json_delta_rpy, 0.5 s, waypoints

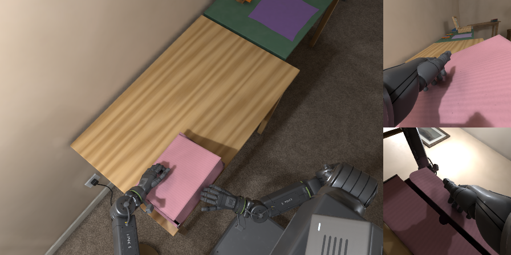R 375 -8 79, 87 26 -42, 36 25 90, 0, tips 54 80 67, 19 68 88, 4 70 93, -11 66 89, -27 57 76. L 525 37 99, -36 -46 -81, -55 81 -22, 0, tips 54 -80 67, 20 -68 88, 4 -71 93, -11 -66 88, -27 -58 77. Base. Camera 275 125 1116, 27 -29 -92, -78 -62 -4

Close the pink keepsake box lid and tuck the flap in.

{"right": {"position": {"x": 11.8, "y": 0.3, "z": -2.5}, "rotation": {"roll": 0.0, "pitch": 0.2, "yaw": 0.0}, "grip": 0.01, "thumb": {"thumb_x": 0.7, "thumb_y": -1.0, "thumb_z": 0.2}, "index": {"index_x": 0.0, "index_y": -0.1, "index_z": 0.0}, "middle": {"middle_x": -1.0, "middle_y": 3.2, "middle_z": 2.0}, "ring": {"ring_x": 0.0, "ring_y": 0.5, "ring_z": 0.0}}, "left": {"position": {"x": -1.0, "y": 0.1, "z": -3.4}, "rotation": {"roll": 0.2, "pitch": 0.6, "yaw": -0.1}, "thumb": {"thumb_x": 0.3, "thumb_y": -0.1, "thumb_z": -0.4}, "middle": {"middle_x": 0.0, "middle_y": 0.1, "middle_z": 0.1}, "ring": {"ring_x": -0.5, "ring_y": 0.6, "ring_z": 1.6}}, "base": {"forward": 0.1, "left": -0.2, "turn_left": 0.0}}
